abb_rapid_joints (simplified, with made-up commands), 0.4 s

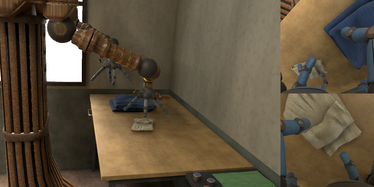R joints 5 68 -97 79 70 -85 6, 615 125 887, -4 -11 -99, 31 94 -11, 100, tips 0 -60 179, 143 0 160, 0 60 179, -145 0 158. L joints 89 94 -110 138 77 -74 -35, 416 414 1038, 0 0 -100, -9 100 0, 86, tips 0 52 179, 146 0 158, 0 -53 179, -146 0 157. Torso joints 454. Base. Camera 133 -1509 1484, 25 93 -26, 97 -24 7
T_ROB_R: MoveAbsJ [4.6,68.4,-97.3,78.9,70.3,-85.3,5.9], v10, fine, tool0;
T_ROB_R: g_MoveTo 100.1;
T_ROB_R: Set_thumb [0.0,-59.6,178.7];
T_ROB_R: Set_index [143.4,0.0,159.9];
T_ROB_R: Set_middle [-0.1,60.1,178.6];
T_ROB_R: Set_ring [-145.3,0.0,158.3];
T_ROB_L: MoveAbsJ [88.8,93.7,-110.1,137.9,77.0,-74.0,-34.6], v10, fine, tool0;
T_ROB_L: g_MoveTo 85.7;
T_ROB_L: Set_thumb [0.0,52.3,179.2];
T_ROB_L: Set_index [145.9,-0.2,157.5];
T_ROB_L: Set_middle [0.3,-53.0,178.7];
T_ROB_L: Set_ring [-146.1,0.0,157.5];
Set_torso [454.0];
Set_base [0.0,0.0,0.0];

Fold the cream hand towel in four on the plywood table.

T_ROB_R: MoveAbsJ [11.4,67.3,-98.1,86.6,67.3,-79.1,7.3], v80, fine, tool0;
T_ROB_R: g_MoveTo 100.2;
T_ROB_R: Set_thumb [0.0,-59.7,178.7];
T_ROB_R: Set_index [146.3,0.0,157.1];
T_ROB_R: Set_middle [-0.2,60.2,178.5];
T_ROB_R: Set_ring [-145.5,0.0,157.5];
T_ROB_L: MoveAbsJ [88.8,93.7,-110.0,137.9,77.1,-74.1,-34.6], v10, fine, tool0;
T_ROB_L: g_MoveTo 85.6;
T_ROB_L: Set_thumb [0.0,52.1,179.2];
T_ROB_L: Set_index [146.2,-0.2,157.3];
T_ROB_L: Set_middle [-0.4,-52.4,179.5];
T_ROB_L: Set_ring [-146.0,0.0,157.8];
Set_torso [453.0];
Set_base [-0.1,-0.1,0.0];
